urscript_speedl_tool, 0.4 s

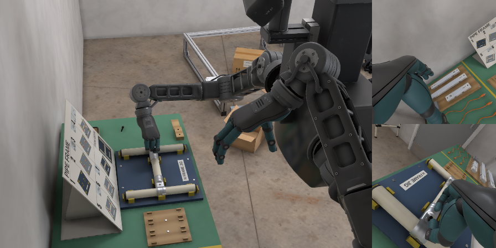R -103 1035 1294, -1 100 1, 37 1 -93, 9, tips 17 30 106, 18 64 108, 7 43 74, -10 40 66. L 136 552 696, 0 100 0, 99 0 17, 96, tips 15 12 123, 21 -106 124, 4 -106 125, -13 -107 122. Base. Camera 1848, 1 58 82, 100 -2 0

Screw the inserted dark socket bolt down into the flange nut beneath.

speedl(in_tool([-0.002, 0.002, 0.020, 0.00, 0.00, -0.02]), a=5) # right
rq_move(230) # right
set_thumb([0.000, 0.000, 0.000]) # right
set_index([0.000, 0.000, 0.000]) # right
set_middle([0.000, 0.000, 0.000]) # right
set_ring([0.000, 0.000, 0.000]) # right
speedl(in_tool([0.000, 0.000, 0.000, 0.00, 0.00, 0.00]), a=5) # left
rq_move(0) # left
set_thumb([0.000, 0.000, 0.000]) # left
set_index([0.000, 0.000, 0.000]) # left
set_middle([0.000, 0.000, 0.000]) # left
set_ring([0.000, 0.000, 0.000]) # left
set_base([0.000, 0.000, 0.000])
